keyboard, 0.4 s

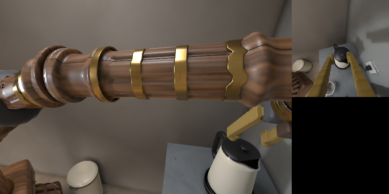R 284 310 335, 22 80 56, 94 -3 -33, 60. Camera 641, -1 48 88, 100 2 0

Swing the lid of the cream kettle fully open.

> d19 f24 w4 i1 e6 j2
